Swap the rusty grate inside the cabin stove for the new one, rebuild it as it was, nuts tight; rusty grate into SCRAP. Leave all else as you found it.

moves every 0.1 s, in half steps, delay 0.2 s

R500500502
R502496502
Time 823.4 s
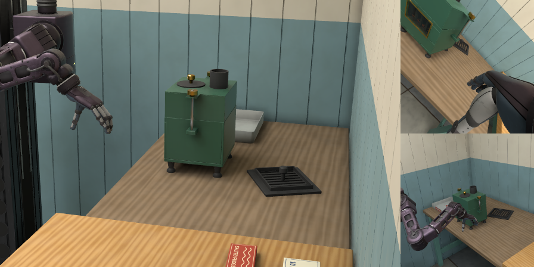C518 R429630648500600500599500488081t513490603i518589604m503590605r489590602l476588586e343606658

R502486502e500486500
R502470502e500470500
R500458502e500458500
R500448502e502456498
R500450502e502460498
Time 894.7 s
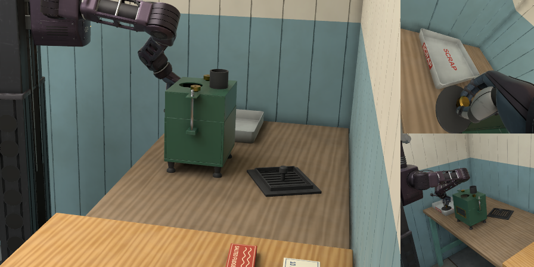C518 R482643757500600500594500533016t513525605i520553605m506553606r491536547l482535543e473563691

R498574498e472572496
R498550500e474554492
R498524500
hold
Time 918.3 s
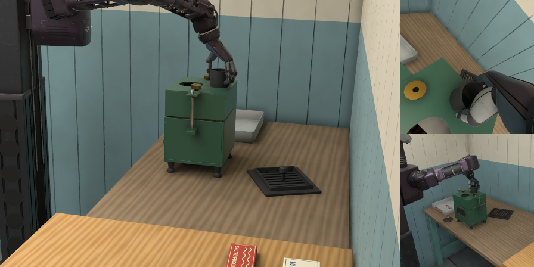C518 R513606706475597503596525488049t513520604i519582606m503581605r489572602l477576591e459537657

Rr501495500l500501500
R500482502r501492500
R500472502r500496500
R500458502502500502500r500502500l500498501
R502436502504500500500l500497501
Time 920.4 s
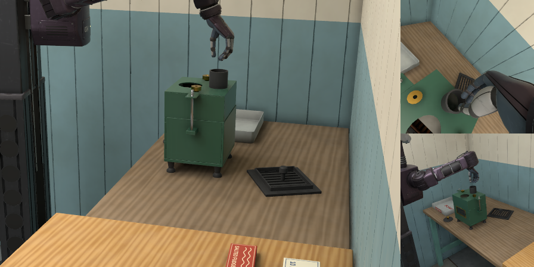C518 R513589706475597506596526489008t512531605i518553605m503552606r489557602l476560592e456530656

R498504504500508504500i500511498r500513499l501509496
R498504504500506504500l500504498
R498504504498506504500l500501499
R500502504498506504500e505490512
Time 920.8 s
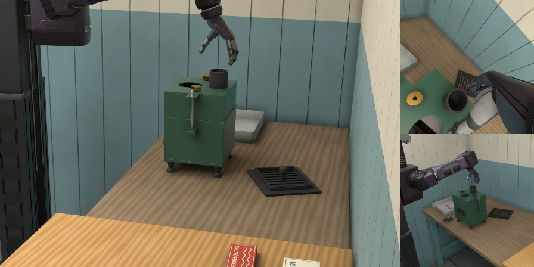C518 R513590706472596507594529483081t512491603i518587605m503588605r489587603l476587586e457530658

hold
R498498504
hold
hold
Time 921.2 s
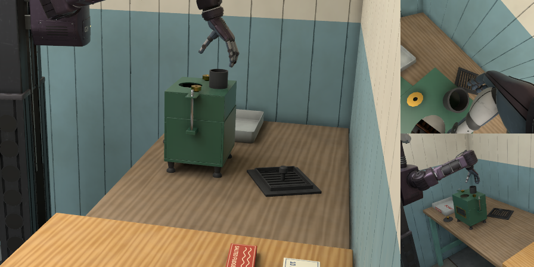C518 R513591707470595507593531479081t512490603i518589604m503590605r489590602l476588586e458529660

hold
hold
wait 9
R498516502
R498532502
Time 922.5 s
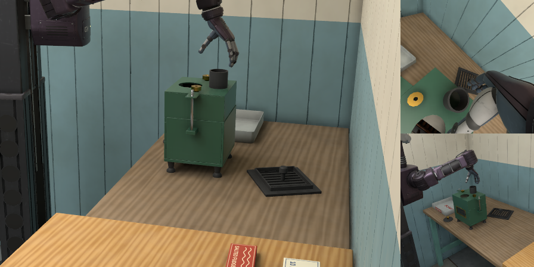C518 R513591707470595507593531479081t512490603i518589604m503590605r489590602l476588585e458529660

R498540502
R498540502
R498538502
R498538502
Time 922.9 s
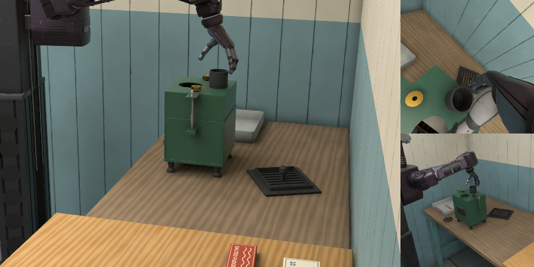C518 R513597707470595507593531479081t512490603i518589604m503590605r489590602l476588585e459532660

R498536502
R498530502e506510504
R500516502
hold
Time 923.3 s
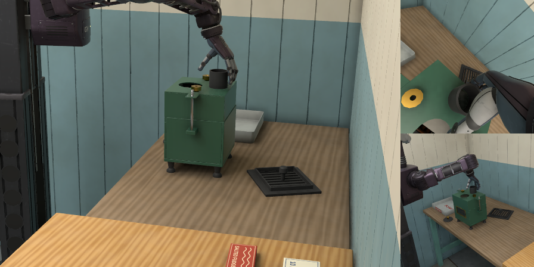C518 R513605707470595507593531479081t512490603i518589604m503590605r489590602l476588585e460536660

R498500502
Rt500509501i500493501m500495500r500496500l500497502
Rt500510501i500491501
Rt500509501m500495500r500496500
Rt500507500i500497500m500495500r500496500
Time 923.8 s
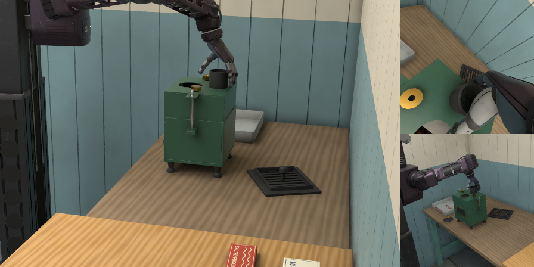C518 R513606707470595507593531479081t512492603i518587605m503589605r489589602l476587586e461536661

Rt500507500i499500500m500495500r500496500
Rt500506500m500495500r500496500
Rt500507500m500495500r500496500l500503498
Rt500507500m500499500r500496500
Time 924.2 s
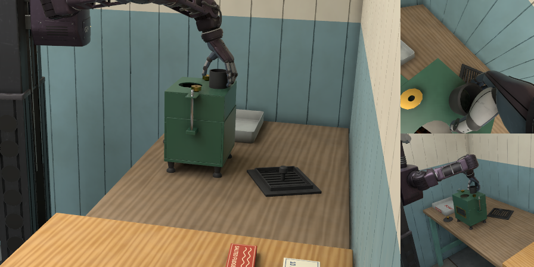C518 R514606707470595507593531479066t513503604i518582605m503582605r489583602l476585587e461536660

Rt500507500r500496500
Rt500505500r500496500
Rt500505500r500496500
Rr500495500
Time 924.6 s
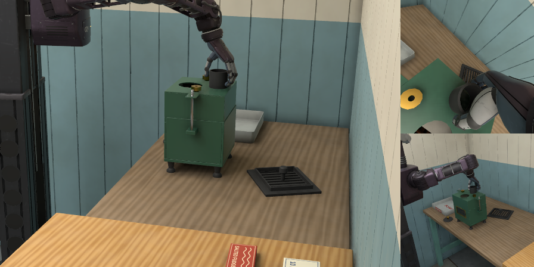C518 R514606707470595507593531479059t513511604i517582605m503581605r489578602l476588586e461536660

Rt501508499i500492501m500496500r500500499
Rt503531491i500479501m500489500r500501500l500499501
Rt506547476i500467498m500482498r500502500l501498502
Rt507551470i499464496m500480498
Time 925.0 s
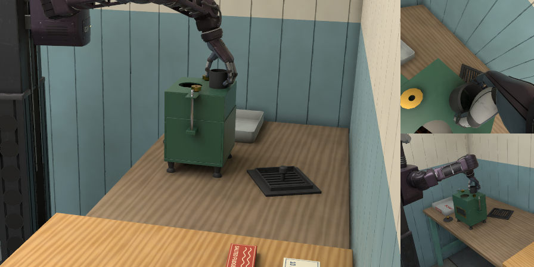C518 R513606707470595507593531479055t513514604i517582605m503582605r490573602l476588585e461536660

Ri499462495m501478498r500498500
Rt506549470m501477497l500496502
Ri499461495
Rm501478497l500496502
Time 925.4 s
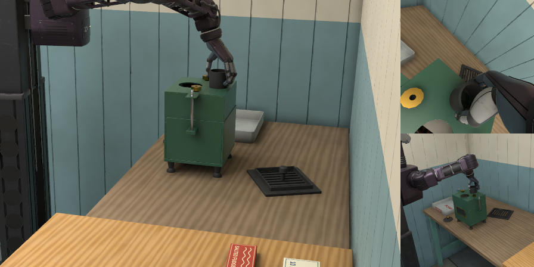C518 R513606707471595507593530479050t514518604i518581605m502581605r489575602l477585588e460536660

Rl500496502
hold
Rl500497501
Rl500497501
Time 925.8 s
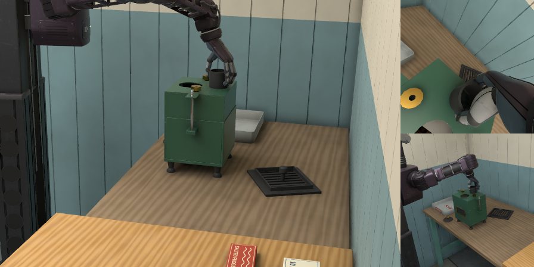C518 R513606707471595507593530479050t514518604i518580605m503580605r489574602l477579590e460536660

Rl500495502
Rr501491499l500495501
R502496502
R502492502502500506500i498461494m502477497r500494500
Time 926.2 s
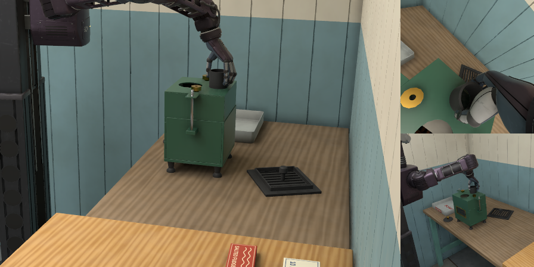C518 R513606707471596507593529479050t514518604i518581605m503581605r489574602l477576591e460536660

R502486502r500500501l500501500
R502482502l500503500
R500476502r501495500l500501500
R498472502502500504500t505548470r501492499l500498500
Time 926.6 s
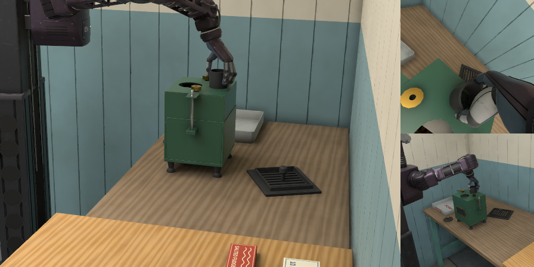C518 R513606707471595507593530479050t514518604i518581605m503581605r489572602l477571592e460536660

R496472504t506549468i499462495m501478497l500498500
hold
Rr501496500l500502500
R500476502
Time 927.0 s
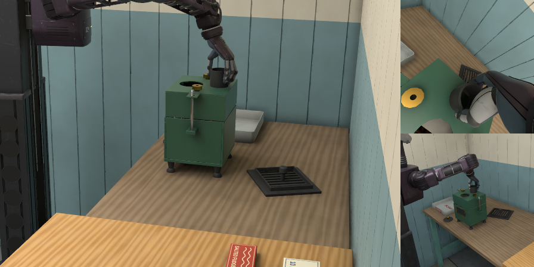C518 R514604706470595507593531479050t514519604i518581605m503582605r489572602l477571592e460535660

R500476502502500506500
Rr501493499l500499500
hold
hold
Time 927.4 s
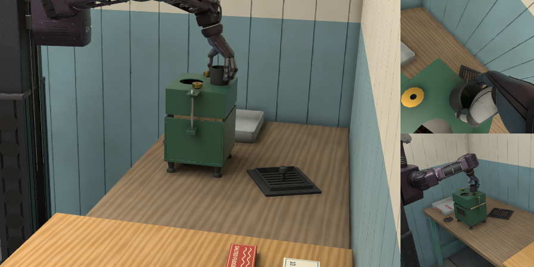C518 R514602707470595507593531479050t515519604i519582605m503582605r489573602l477573592e460534660

Rr501497500l500499500
R498484502500500504500
R498480502
R496476502r501494500l500502500
R496476502498500504500
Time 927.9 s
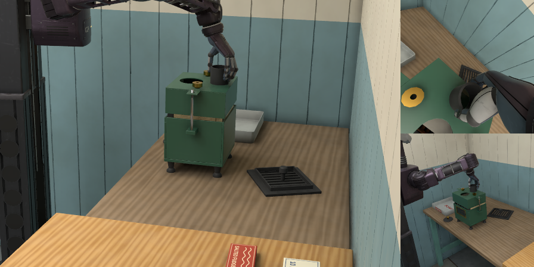C518 R514602707469595507593532479050t515519604i519582605m503582605r489573602l477571592e460534660

R496476502l501500500
R498476502500500506500
R498474504
R496476502
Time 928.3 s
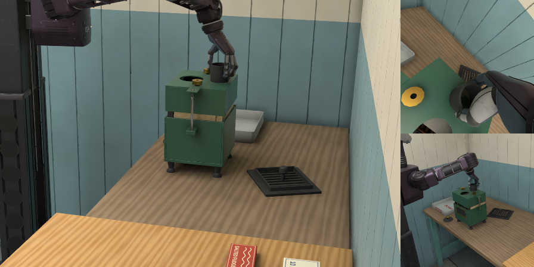C518 R514600706469595506593531479050t515520604i519582605m503582605r489572602l477573592e460533660

R496478504
hold
hold
hold
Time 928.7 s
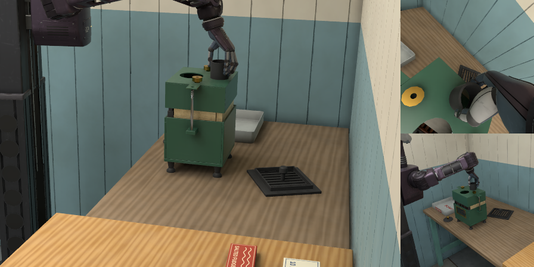C518 R513598706468595506592532479050t515520604i519582605m503582605r489572602l478572593e459532660

hold
hold
R494488502500500506500
hold
hold
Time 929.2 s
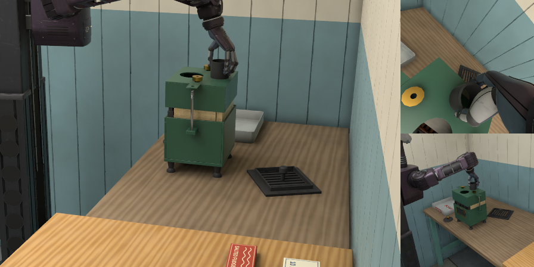C518 R514598707468595506592532479050t515520604i519582605m503582605r489572602l478572593e459532660

R496486504
hold
hold
R498476502
R498464502
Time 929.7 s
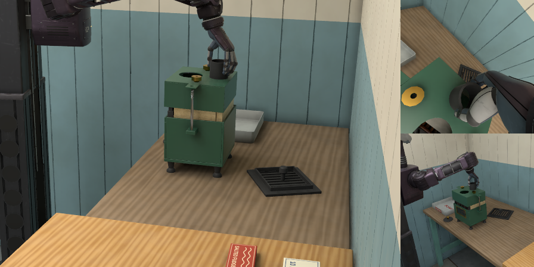C518 R513598707467594506592533479050t515520604i519582605m503582605r489572602l478572593e460532661

R498456502
R496456502
R496458502e496480504
R498458502e494472506
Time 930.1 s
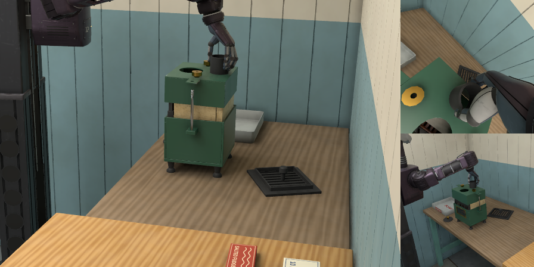C518 R513593707468594506592533479050t515520604i519582605m503582605r489572602l478572593e459531660

R498460504e495472510
R498462504e495478508
R498472504e496484506
Re498492504
